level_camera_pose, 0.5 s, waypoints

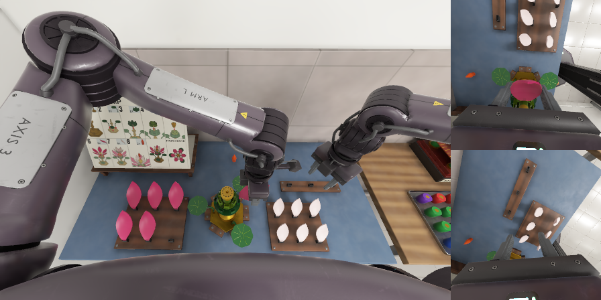R 298 511 255, 0 100 0, 51 0 -86, 52. L 87 521 214, 4 100 -1, -3 -1 -100, 58. Base. Head 0 54. Camera 740, 0 81 58, 100 0 0
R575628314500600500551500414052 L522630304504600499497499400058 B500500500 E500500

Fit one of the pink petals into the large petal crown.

R574628314500600500551500414052 L521639303503600500496500400048
